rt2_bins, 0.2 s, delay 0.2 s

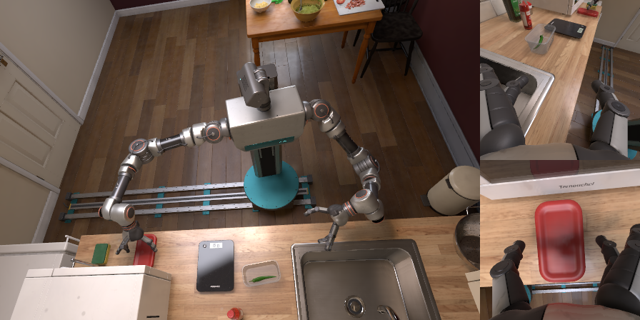R 537 -699 974, 48 -7 -88, -14 -99 0, 118, tips 0 -69 145, 23 102 129, 0 67 147, -23 102 129. L 596 101 1029, 18 -89 -41, -98 -20 1, 105, tips 0 63 146, 23 -101 131, 0 -60 147, -23 -101 131. Base. Camera 888 -95 2205, -50 -5 -86, 15 98 -14

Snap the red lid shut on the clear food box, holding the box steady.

0 128 128 120 128 128 128 16 128 128 128 128 128 128 128 128 128 128 128 128 128 128 128 128 128 128 77 128 129 128 128 129 129 128 135 128 128 129 129 128 128 128
